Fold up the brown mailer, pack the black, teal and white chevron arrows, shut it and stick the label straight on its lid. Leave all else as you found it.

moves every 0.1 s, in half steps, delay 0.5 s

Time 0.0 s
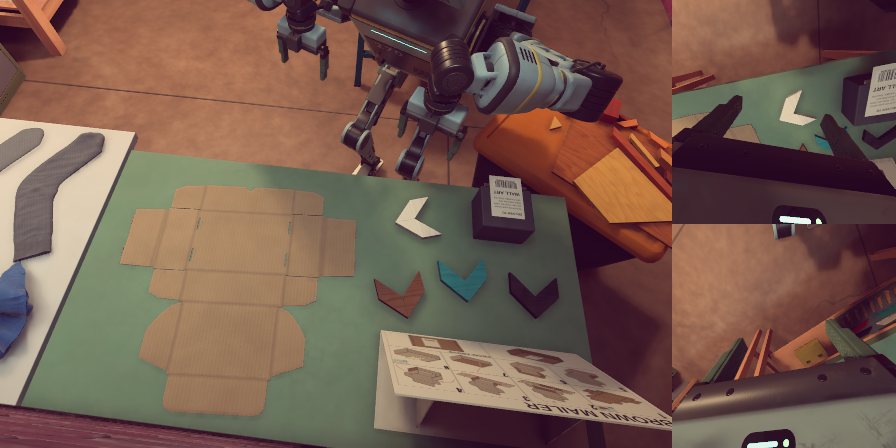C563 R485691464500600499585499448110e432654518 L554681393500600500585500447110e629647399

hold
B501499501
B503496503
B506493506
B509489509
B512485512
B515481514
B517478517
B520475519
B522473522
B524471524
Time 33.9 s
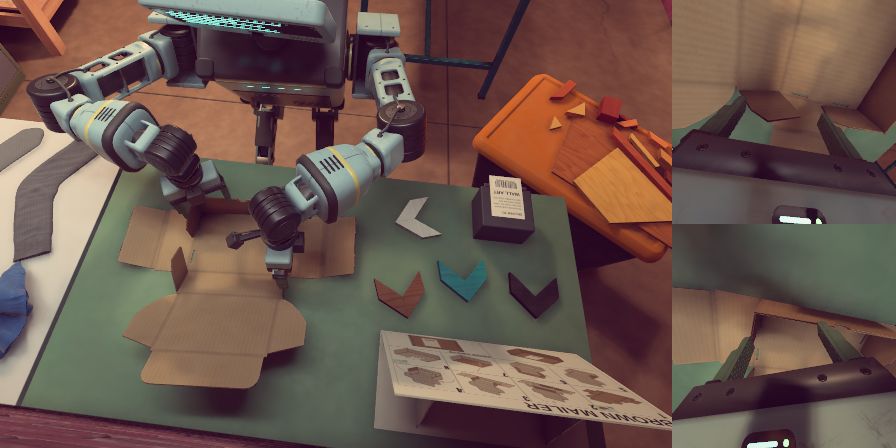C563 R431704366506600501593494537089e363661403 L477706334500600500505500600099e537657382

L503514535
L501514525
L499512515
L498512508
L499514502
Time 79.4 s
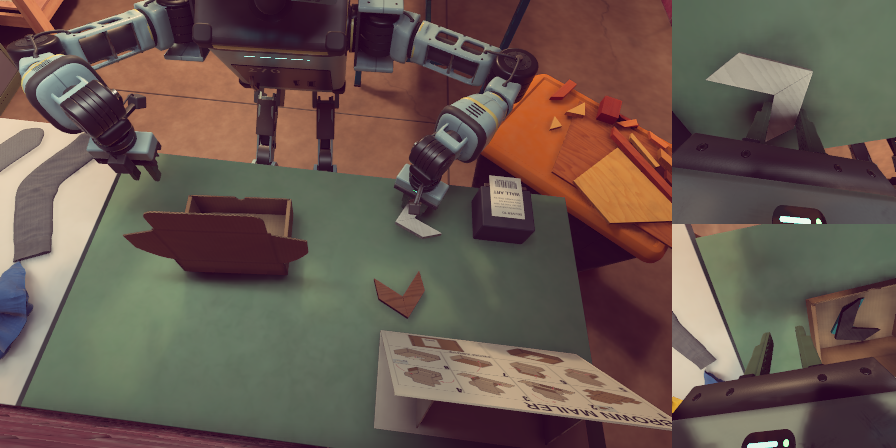C563 R405680371500600507600500496032e354650420 L553722375500600501417500556034e606667431

hold
L449490491500504500500
L396478481500508500500
L372472476498508499500
L375474477499508502500e426474419
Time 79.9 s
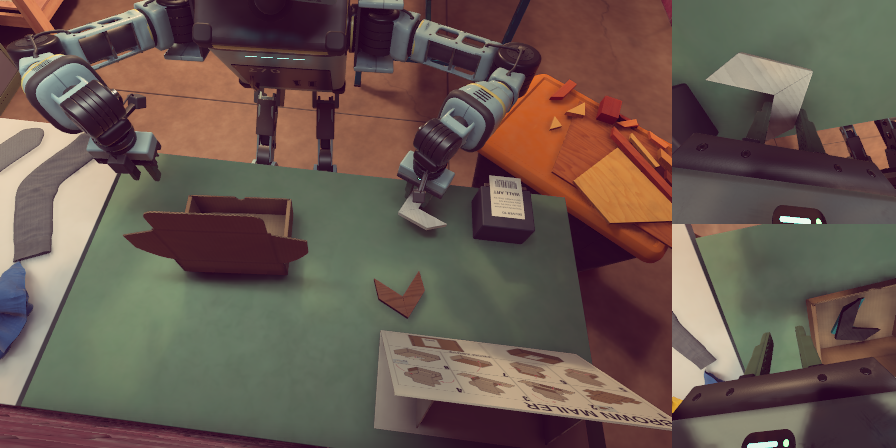C563 R405680371500600507600500496032e354650420 L553710375500600500417500556034e606663431

L376474480499508502500e419470425
L376474480500508500500
L375474479500508500500
L377472478499508502500
L379476479499508502500
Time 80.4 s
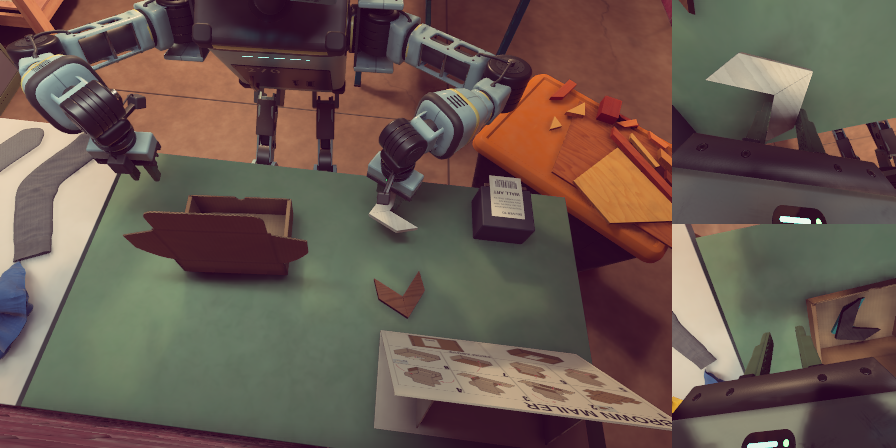C563 R405680371500600507600500496032e354650420 L532706371501600500420500560034e596660419

L376478480497506501500e387476458
L375484482498506499500
L374492485500508500500
L374504490499510502500
L372512493499508502500
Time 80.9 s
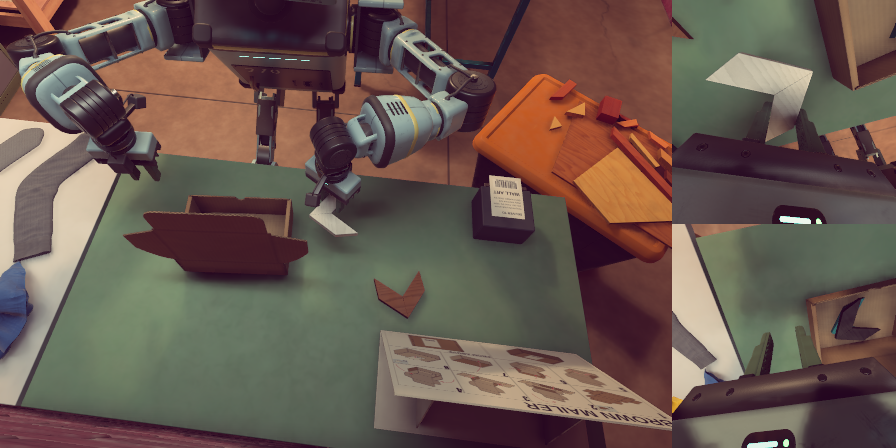C563 R405680371500600507600500496032e355650420 L499699366500600501425500566034e571654400

L372516493497508501500
L381516493497508501500
L426510497
L472504498
hold
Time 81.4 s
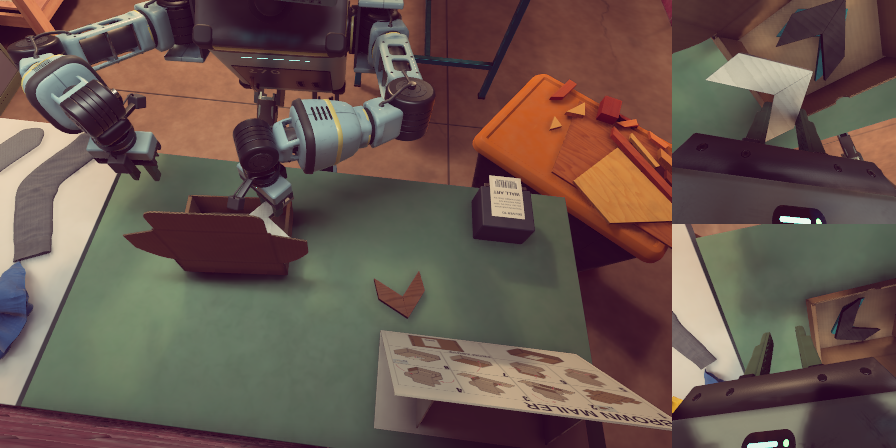C563 R405680371500600507600500496032e355651420 L465697362500600501430500571034e540651391

hold
hold
hold
L502528501
L503556499
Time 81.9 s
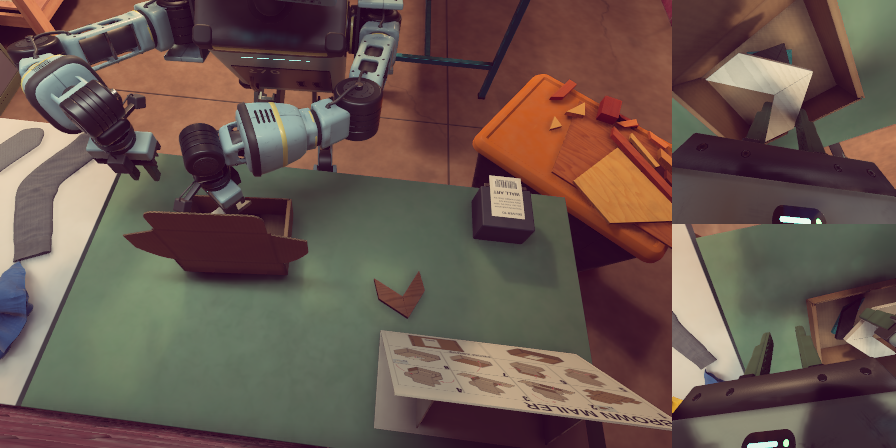C563 R405680371500600507600500496032e355651420 L444699361500600500433500574034e515652392

L503570499
L501564498
L500548500
L500528500500500500514
L500512500
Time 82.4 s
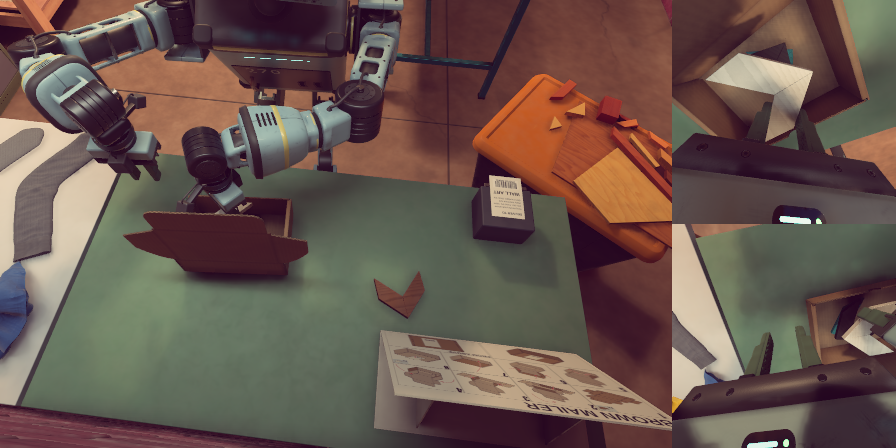C563 R405680371500600507600500496032e355651420 L445704362500600500433500574034e516654392

hold
L500500500
hold
hold
R472488466505530494500e505472504 L502448501
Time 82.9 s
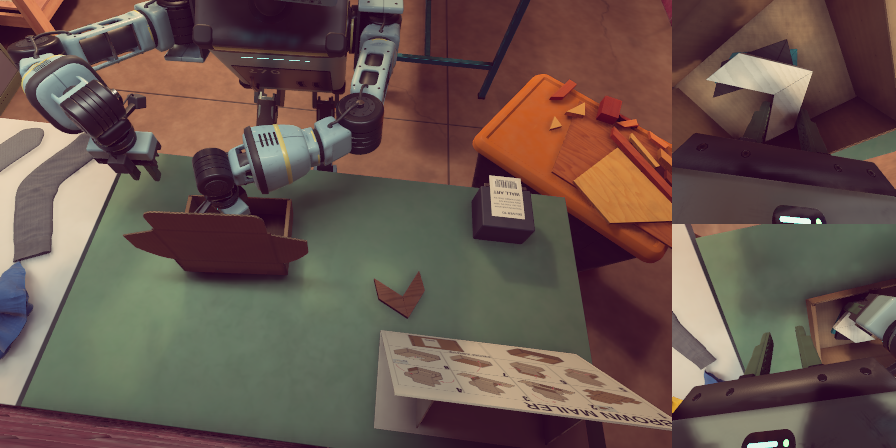C563 R405680371500600507600500496032e355651420 L445716361500600500433500574046e517661391

R446476432511560487500e514454503 L508400502497496501485
R451470423512578484500e528464487 L538396505488488503500
R478472427512584484500 L571424505479484507500
R495472429514586485500 L593438487481500517500
R503472430515586483500 L598444472486520524500
R506474432513588482500 L599450461490534529500e635506515
R513476437513588482500 L596452458490538529500e625516523
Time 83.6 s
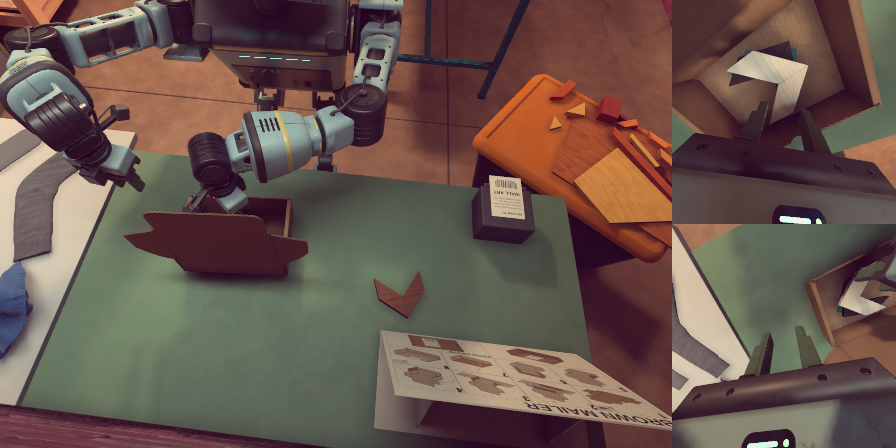C563 R398677362509599511595495468032e356646420 L446703362499600498431501572037e518655391

R526478442513588482500 L596450458490538529500e610520529
R538482449512580484500 L594452457493540528500
R529484467507550490500 L591448451490544529500
R513492486 L582454446488548530500
L547472440489548523500
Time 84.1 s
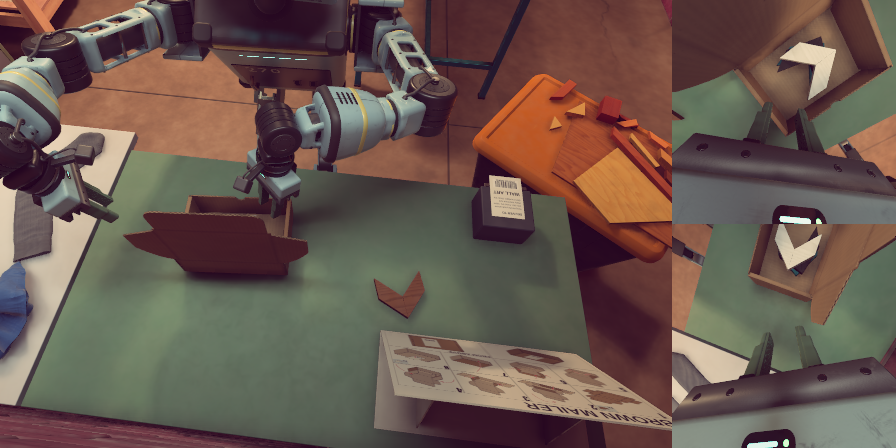C563 R397669344534594507541492409032e368643413 L471687356478596485440499580033e550649393

L512486435489550517500
L490494437489548514500
R497502501500500500500 L491498458491532509500
L497498483
L500498496
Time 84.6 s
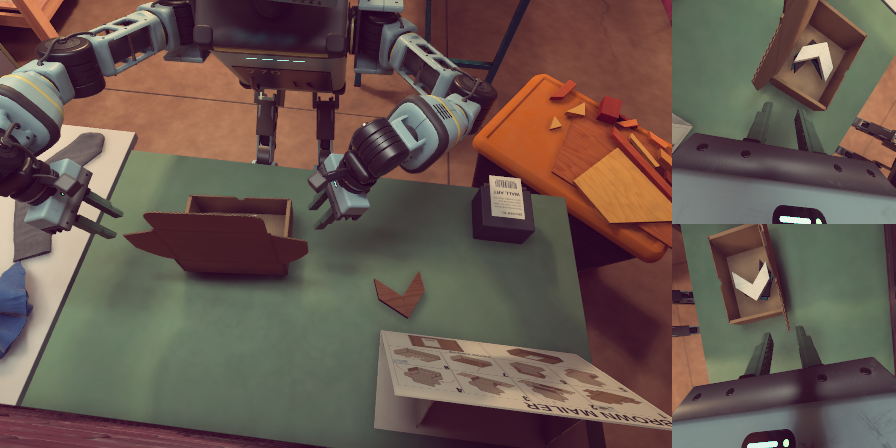C563 R404666335544590497495499400032e376643409 L495674342448585491477496597033e572656399

R500500500
L498502499
hold
hold
hold
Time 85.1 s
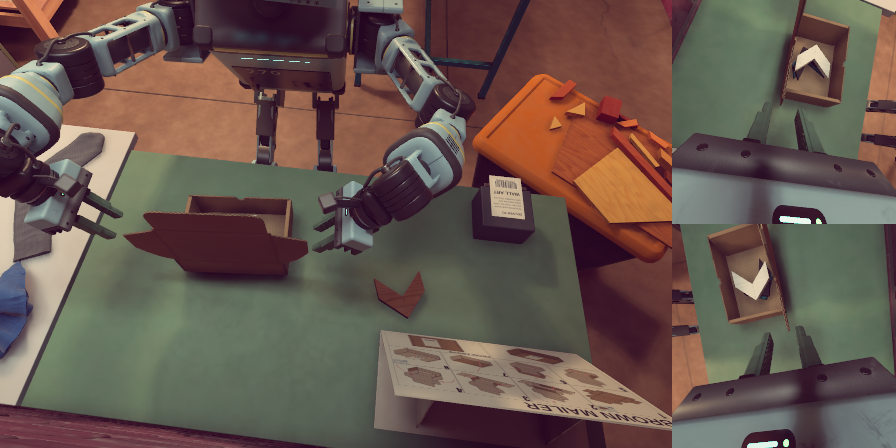C563 R403666335544590497495499400032e375643409 L494672331440580502505501600033e560658394

R509518495500498500500 L487516498502500501500
R517536493502496501500 L472532498502498501500
R521546494 L468540498
R521542499 L471538499
R515530501 L479526501
R509518500501500498468 L487516500500500500467
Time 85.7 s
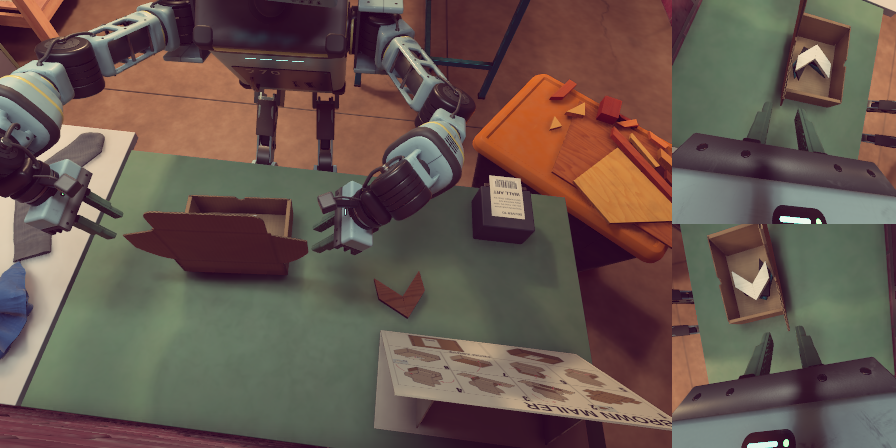C563 R403666335544590497495499400032e376643409 L494672331440580501504502600033e560658394

hold
R500502500500500500500 L497502501
hold
hold
hold
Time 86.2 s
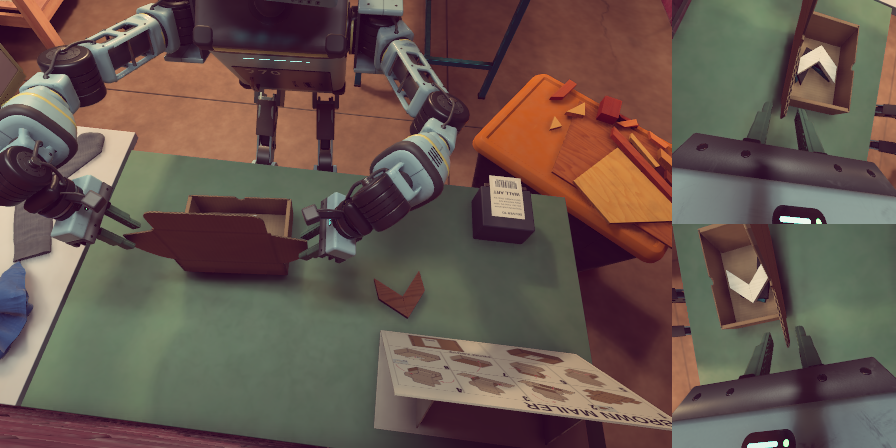C563 R408676334543590498497499400032e374648408 L487681331440580502504501600033e558662393

R500500500500504500500 L502500501500498500500
R500500504500516500500 L502500505500484500500
R501500512500530500500 L500500513500468500500
R503500521498546499500 L498500523497454501500
R507502528496558500500 L495500529496444500500
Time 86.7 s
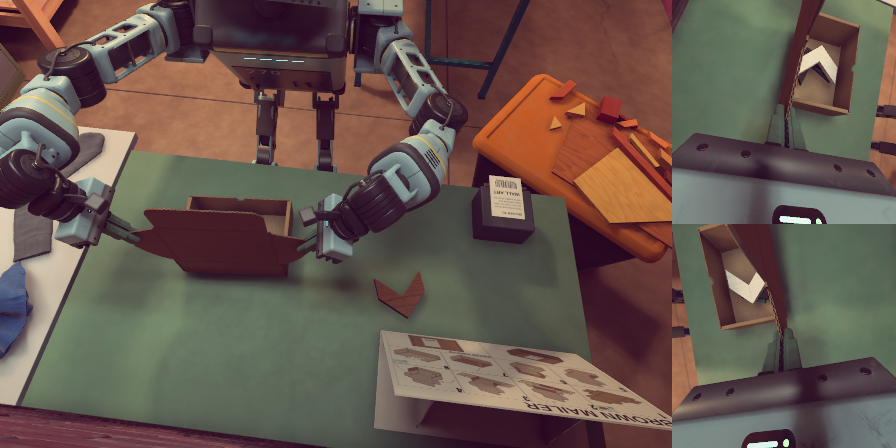C563 R409677334544590498497500400002e374649408 L486682331440580502504501600002e558663393

R510502529496566498500 L490500531495438502500
R513502528496568498500e453478546 L488500530496434503500
R516502526496568498500e471470537 L484500528496434503500
R519502525496568498500 L481500526496434503500
R522504524496568498500 L476502526496432503500
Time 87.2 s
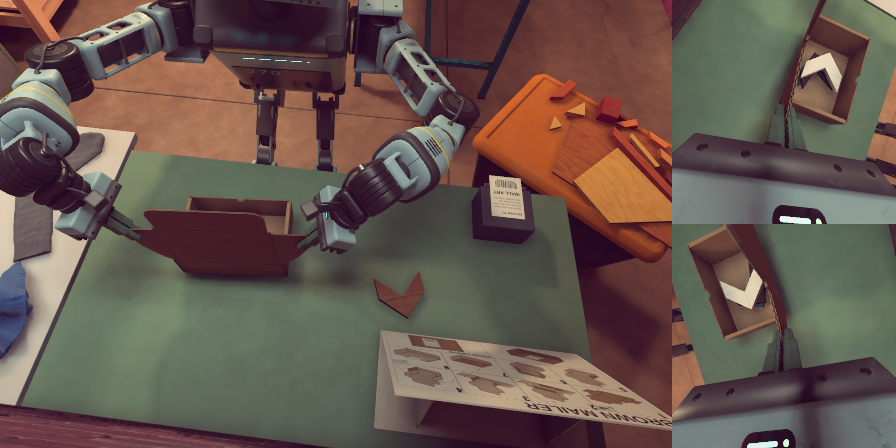C563 R409677336543590488476499403002e364648413 L486682334441580489483501598002e566663396

R523506522495570496500 L473504524494432504500
R526508519491568496500e512482497 L472506522490432506500e442470478
R527508518487568494500e520488487 L473508520488434507500
R526510519484562492500e521494484 L473508518485438508500
R524512519479554492500e519506480 L474510516481444511500
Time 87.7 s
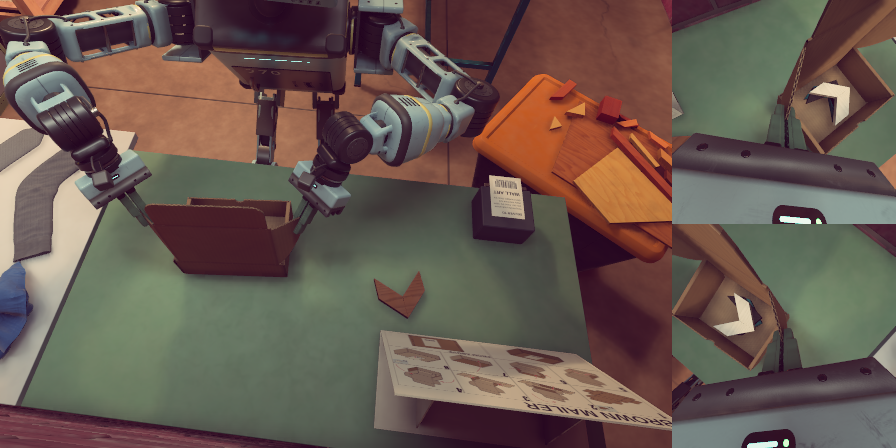C563 R413677344528588461424496435002e352643425 L482682342456577453430504571002e574658400

R517516519474538494500 L482516518476460508500
R509520522470522497500 L490520520471480506500
R504526524467508499500 L497524521468492502500
R503528526466502501500 L499526520466496501500e480506495
R500530522467498504500 L500526518467502499500e487490498
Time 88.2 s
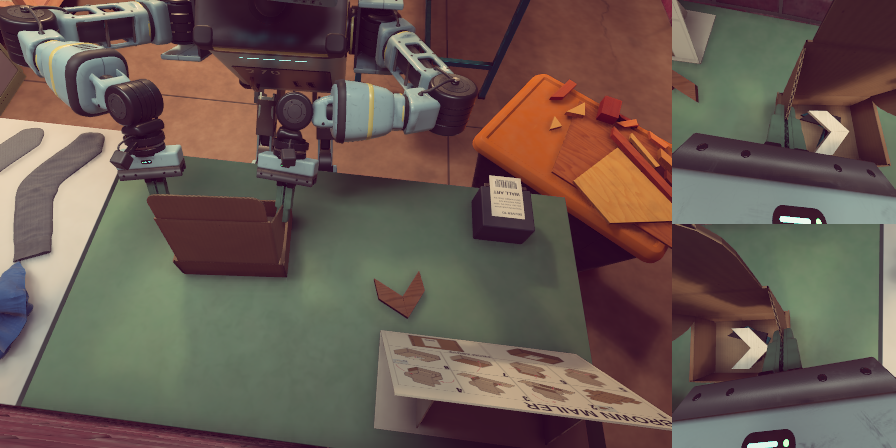C563 R419679349503582443400498492002e355638425 L475684348488569429402502518002e559652395

R498526519471494506516 L505522513470506497500e486480502
R498518513482494505500 L503514508480506495500e488486501
Le496492500
R500500500499500502500 L500502500
hold
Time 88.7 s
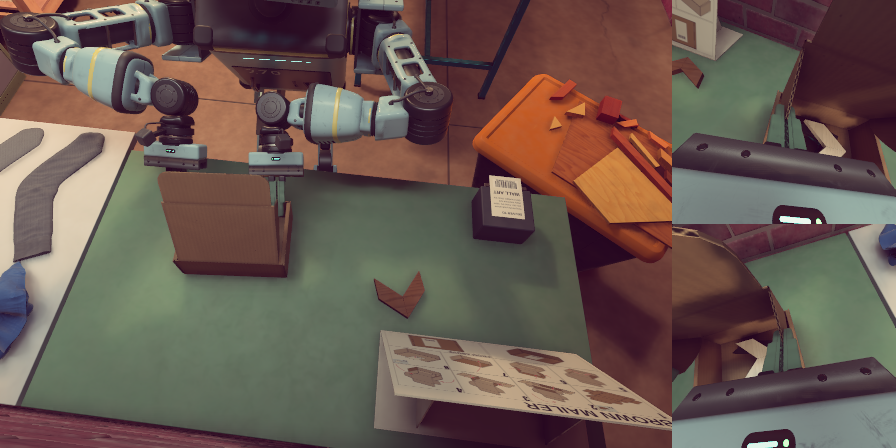C563 R422684355493562422401503511002e354642424 L473690353500546411400496498002e549654392

R495472515505490507500
R488434534513476515500e459480551
R472420535520464523500e448482570
R457434519526458528500
R456442503528454529506
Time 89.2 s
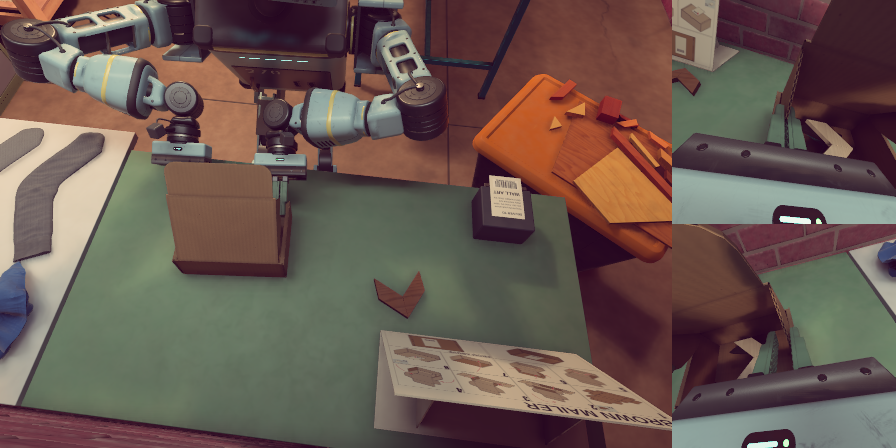C563 R422688358494550414400502508018e352646424 L473693355497533406400498503002e548651392

R469446491528450529500
R482448482529446532511e504502491
R494450475530444535500e531508450
R507452468533442538511e551490436
R524458465533440538500
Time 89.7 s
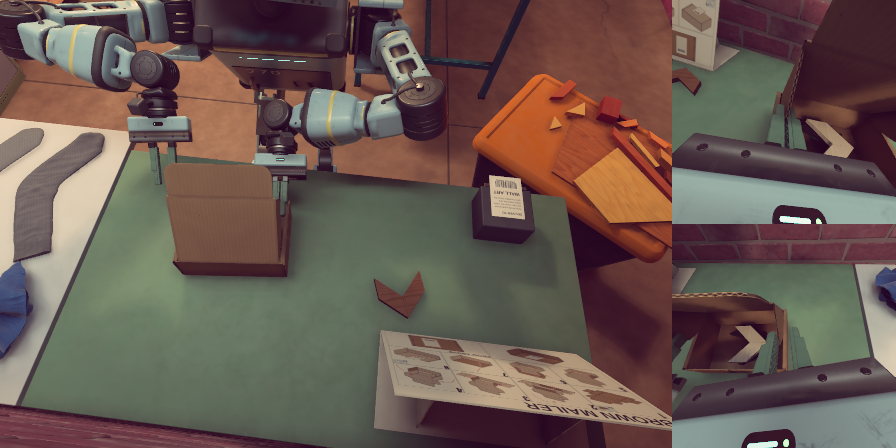C563 R416674364505561421402486483018e343642437 L473693355497533406400499502002e548652392

R542462465533440538513
R568478466531444537500
R590494466528450534514
R598504468525454530500
R597506469522458528500
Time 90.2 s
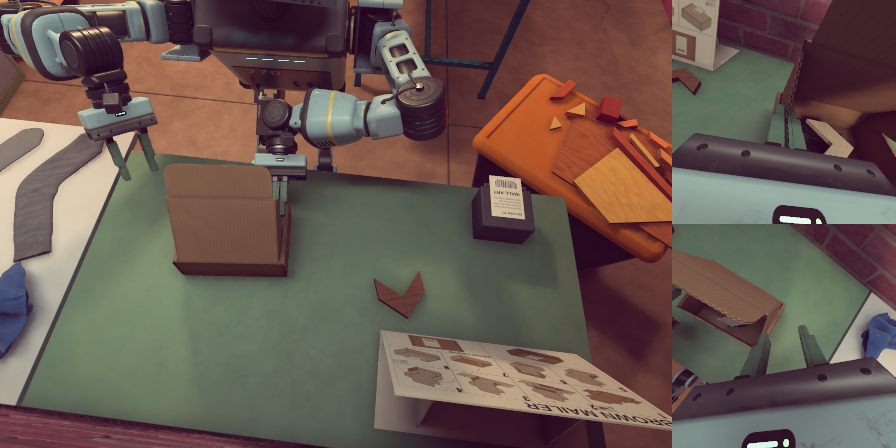C563 R412660359516583447430472434045e347640432 L473693355497533406400499502002e548652392

R579508479514472518500
R556512490505488507500
R527510495
R508504497
hold
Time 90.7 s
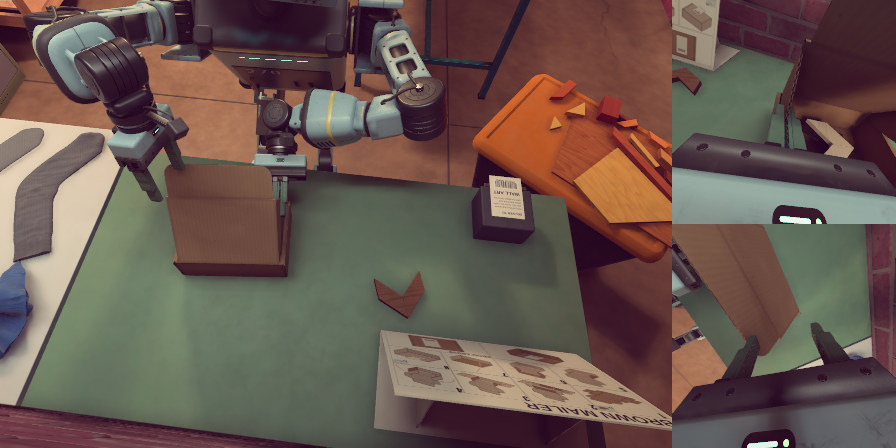C563 R431655350505598480481481404072e380631413 L473693355498533406400499502002e547652392

R500500500
hold
R504508502500496500500
R506520505500492500500
R506526514
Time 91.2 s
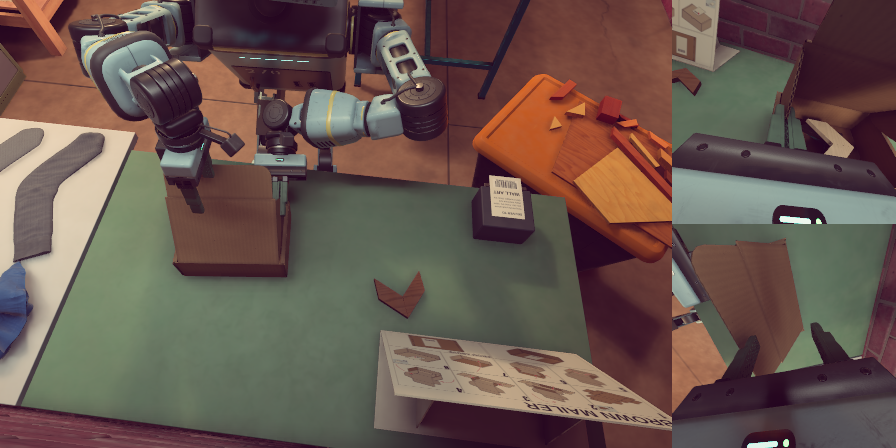C563 R444657347499599487495487401072e397631408 L473693355497533406400499502002e547651392

R503524521
R502528528500498500500
R501538525e470508503
R502546519
R501550512503500499500 L501498498502500501500
R501550503504500500500
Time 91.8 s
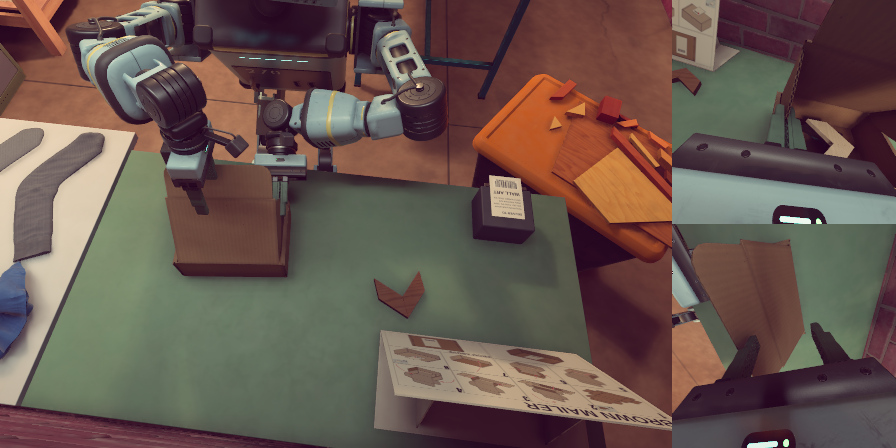C563 R445661349500599486498486401072e395632408 L473693355497533406400499502002e547651392

R500548496506500501494 L500498500
R500544491
R499538484504500500495
R500530487504500500500
R501522489504500500494
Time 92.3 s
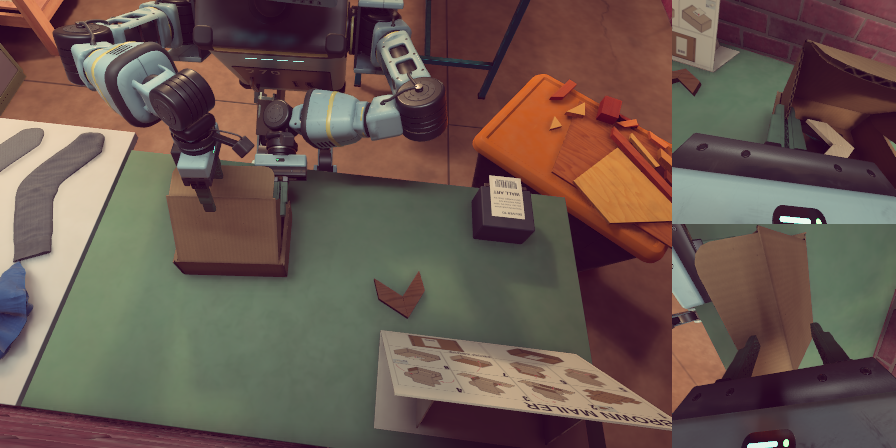C563 R445669354500599487499487401071e388635408 L473694355497532405400499503002e547652392

R499512502
R500502518502500501497 L497498501499502502520
R499496526504500500500
R499494524504500500497 L501500503
R501496516 L503506512498496499500e485494499
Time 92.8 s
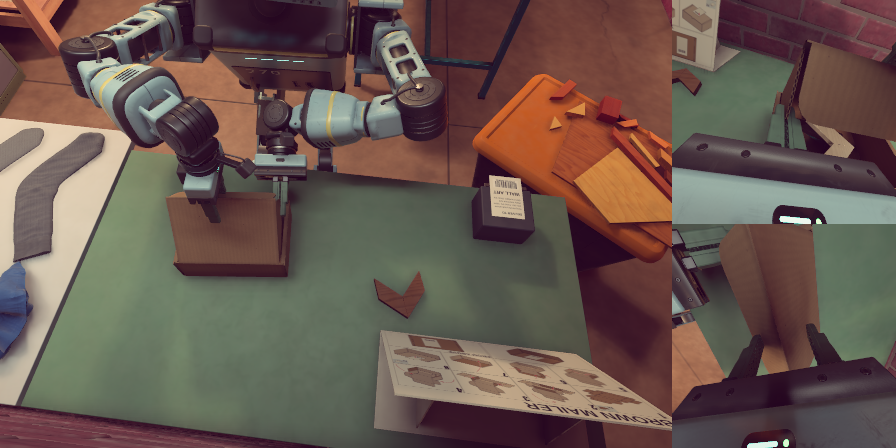C563 R445678352500600492499492400061e389640406 L474693355498533406400499502002e547652392

L503514530500492500500e471482499
L501514538504494506500e474474503
L504510538511500514495e501474507
L511510523521508526500e548488512
L517510506533512538494e598506519
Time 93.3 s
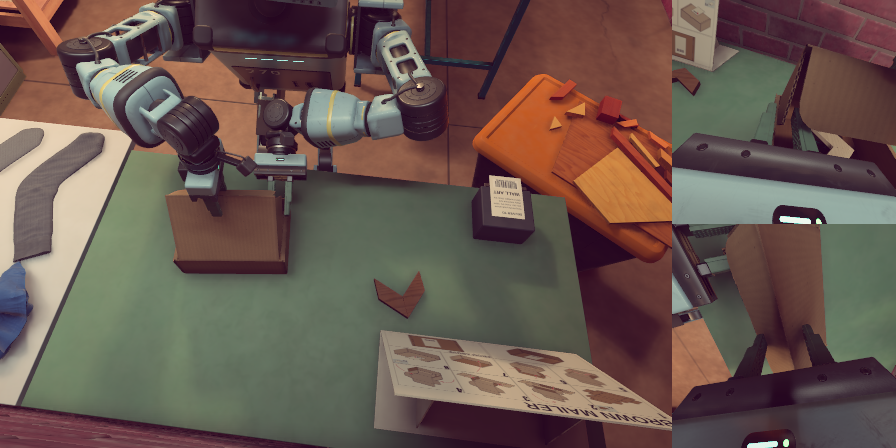C563 R445679356500600496499496400050e388640406 L473693355497533406400498503022e548652392

L522512495538514545500e620528527
L524510492537514547488e627536537
L514518485537516547500e605542540
L497526474537516547500e579546534
L489528477525510535500
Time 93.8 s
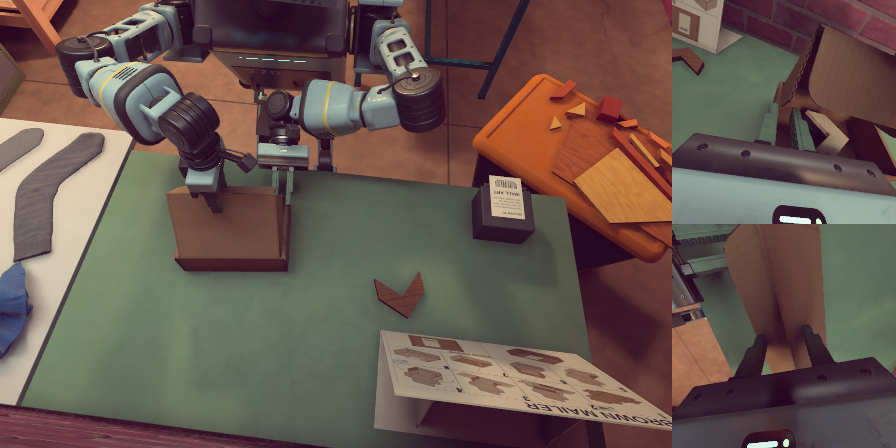C563 R445678357500600496499496400050e387640406 L475696363494540408401488501017e548647393

L493528488513506515500
R500512500498500499500 L495518496503502504500
R501528503494500499500 L498510499
R501542503488500501500
R500546500482500500500
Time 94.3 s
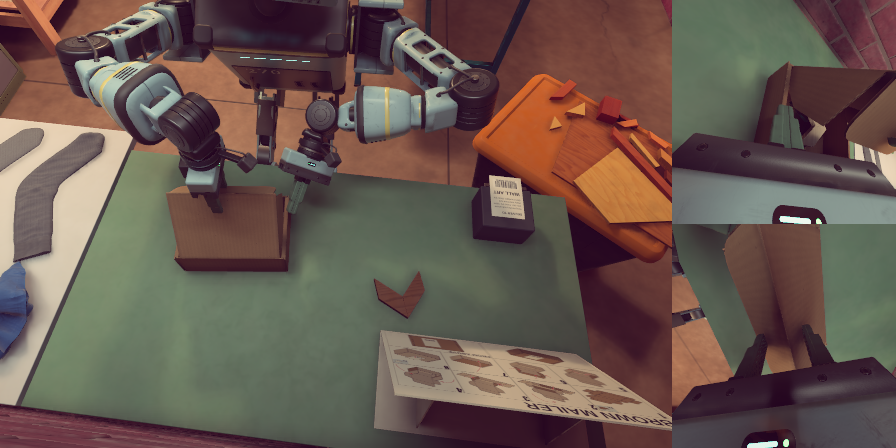C563 R445678357500600496499496400050e387640406 L478700360461559429415447502000e576656402

R498542499476500499503
R497536501469502500497
R498536504466502501500e466496515 L498510499
R500536509464500500500e469498514
R499536511466500501500
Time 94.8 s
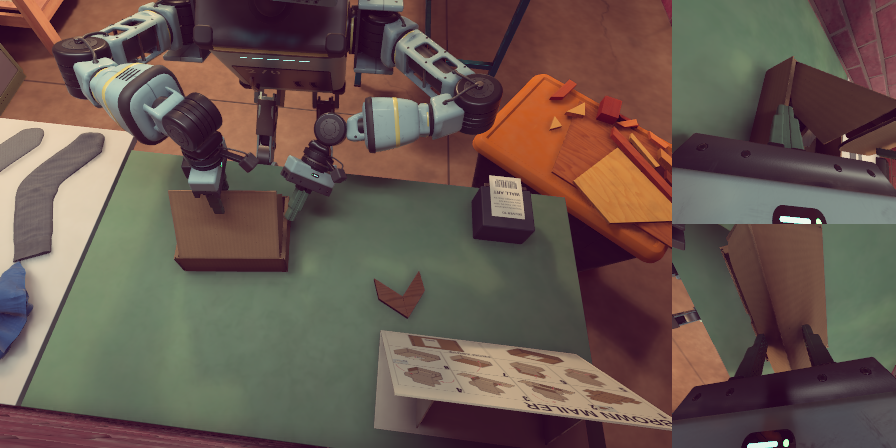C563 R446682358500600491499491400049e385642406 L477703358455559433420440501000e578660403

R500532509470500501500
R499526506478498500500
R499520506487498498506
R500516513507500499500
R499512524531500500516
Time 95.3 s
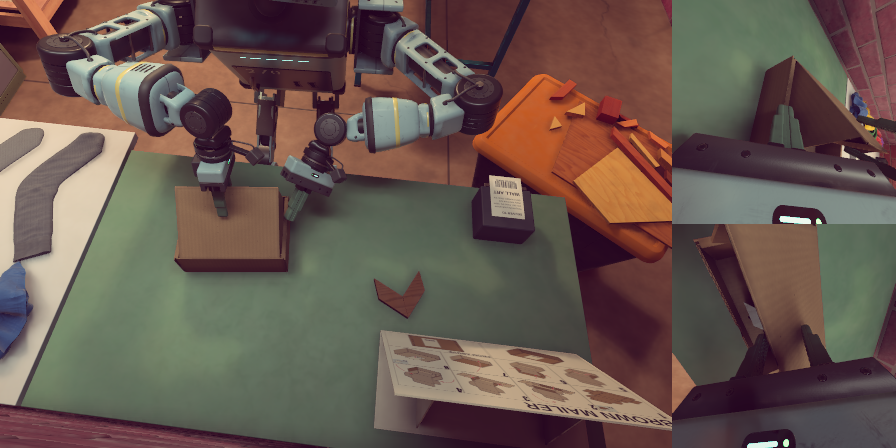C563 R446691359499593463499463407047e375642410 L477703358455559433420440501000e578660403

R500514531545500499500
R500516527545500499511
R502520523540500500500
R500524518538500500504
R501524512533500501500
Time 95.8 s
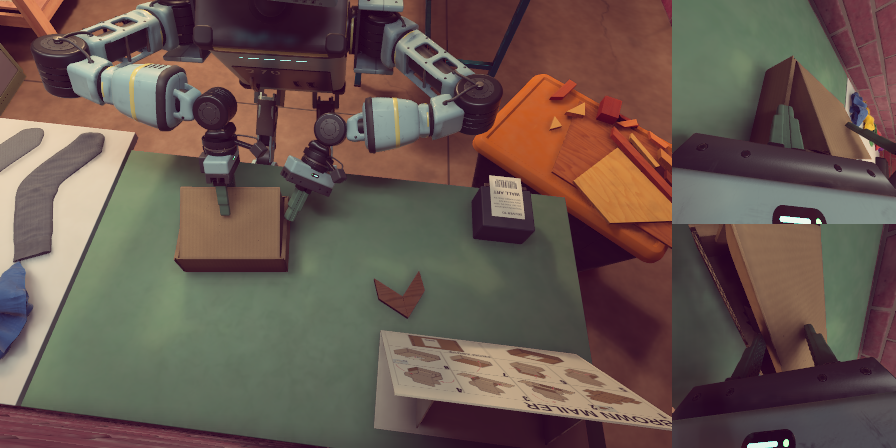C563 R445696362500587450499450413055e372644410 L477703358455559433420440501000e578660403

R501524507527500500500
R501520503520500501500e510510494
R500518500513500500500
R500512500
R500510500
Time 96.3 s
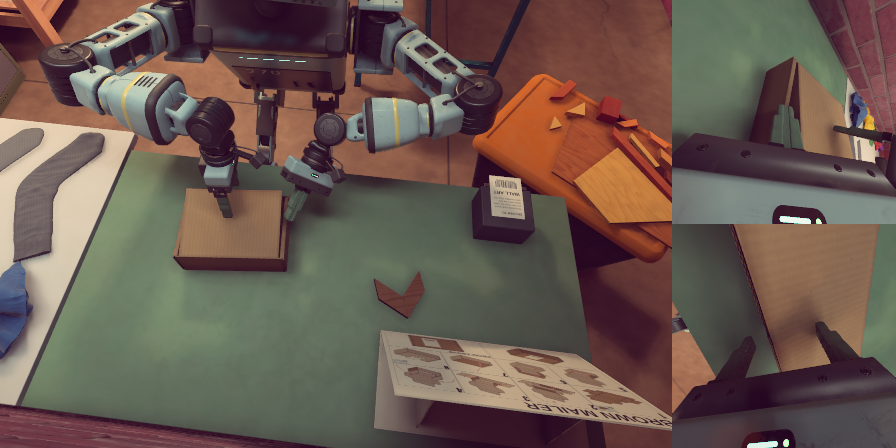C563 R446700369500599484499484401085e375647408 L477703358455559433420440501000e578660403

hold
hold
R500466504 L531470509499504493500
R500430509 L565434516494512484510e561452554
R503438508 L596432504484524470509e580452577
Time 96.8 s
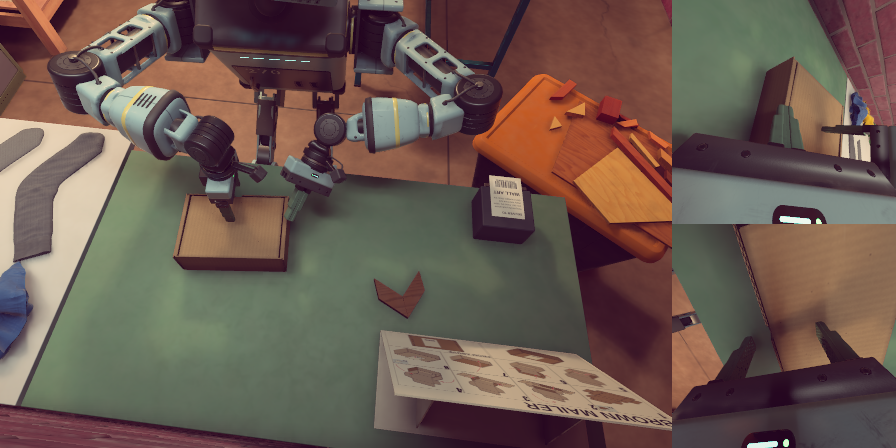C563 R446704370501600499499499400085e378650406 L477703358455559433420440501000e578660403

R502476505 L614464489476534457516e582478587
L618486477474538452500e577492589
L612492475474538452523e564494584
L608492475474538454500e552504576
L607490476474538454500
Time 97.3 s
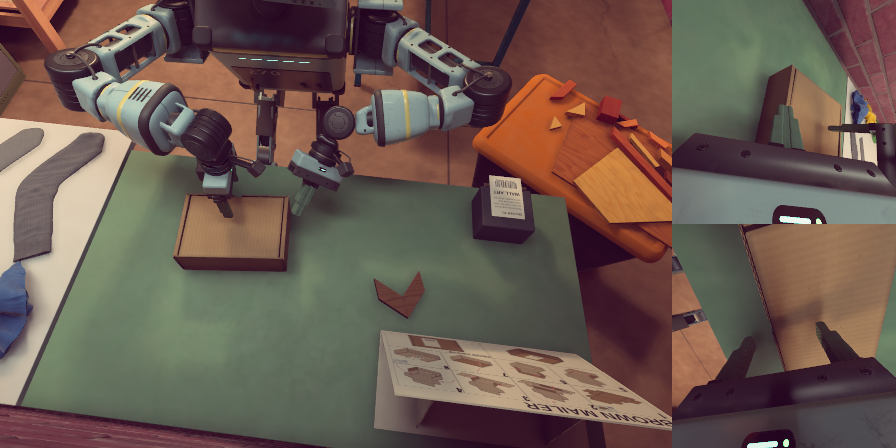C563 R445697370501600500499500400085e378647407 L484696360456560433417445505000e585655408

L604492477475536455507
L603494476474534456500
L598494477476534457500
L564496487484524470500e516528530
L527498495
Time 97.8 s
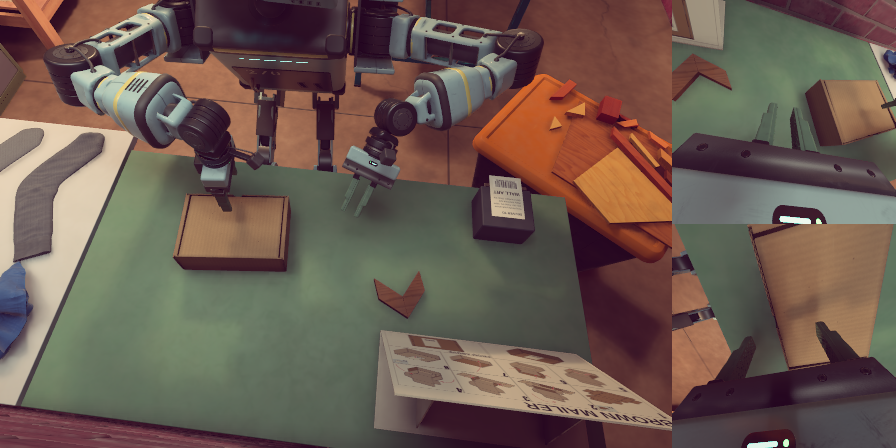C563 R446694371500600500499500400085e378646407 L514690355458562433411486543023e603653431

R498500499
hold
hold
hold
B500499501
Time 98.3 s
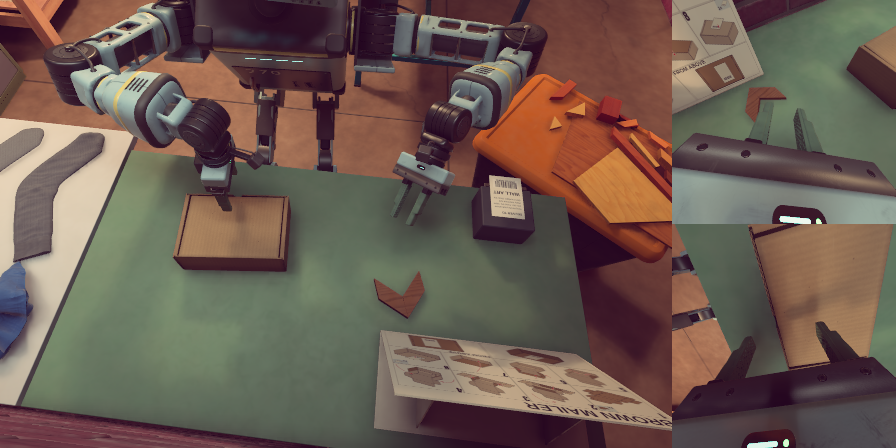C563 R446694371500600500499500400085e378645407 L539688349461562432430527566030e611660445

B497495507
B493488517
B489481527
B486475535
B484470541
B483466545
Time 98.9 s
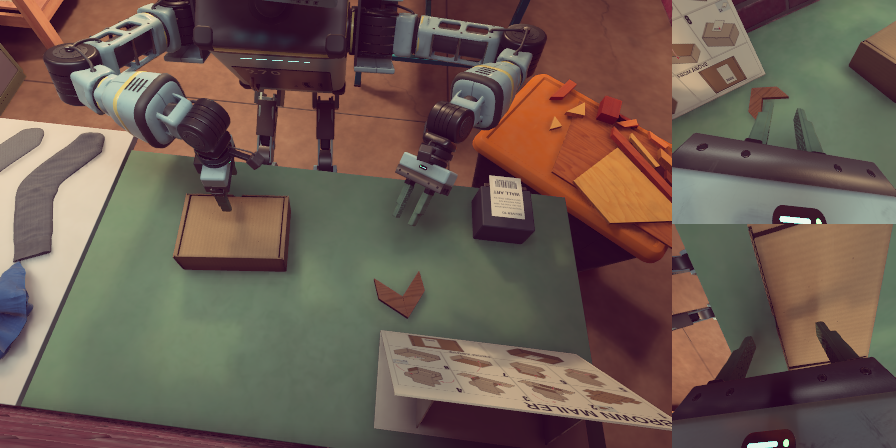C563 R446694371500600500499500400085e378646407 L539688349461562432430529566030e611661445

B482465547
B482465547
B483467545
B485471540
B487476534
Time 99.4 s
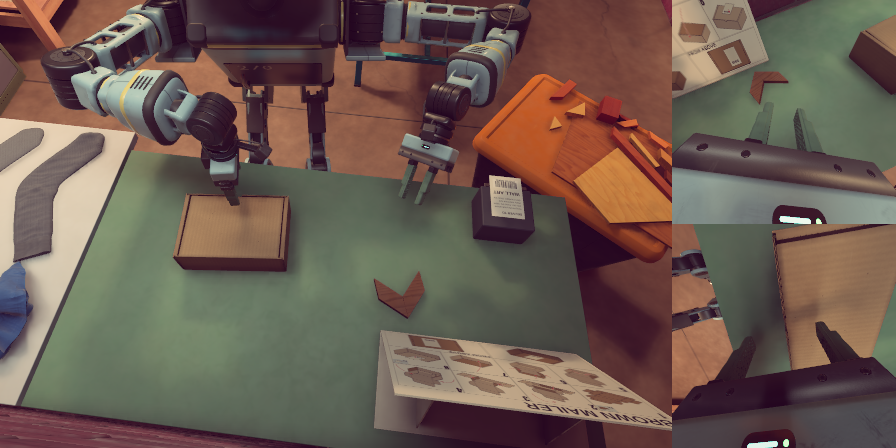C563 R449694375500600500509500400085e378646404 L544688363468562428424529558030e606661467

B490482526
B494489517
B498495507
hold
hold
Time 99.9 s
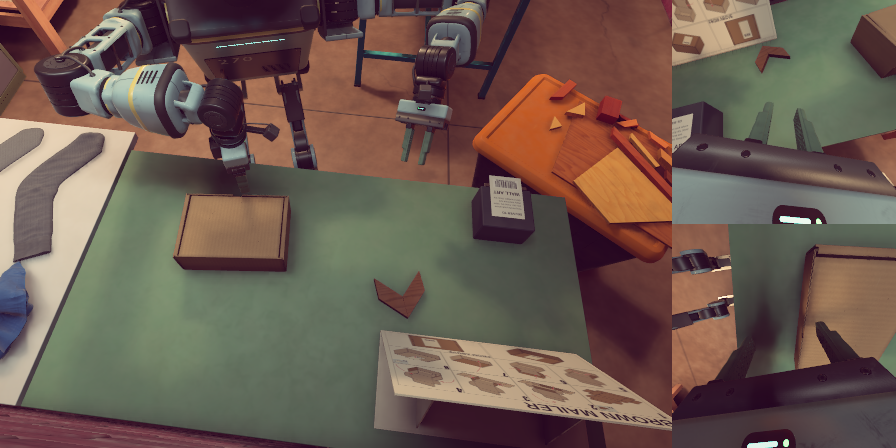C563 R451694383500600500526500403085e377646400 L547688388481562424415529544030e591661499

hold
hold
L500500500
hold
hold
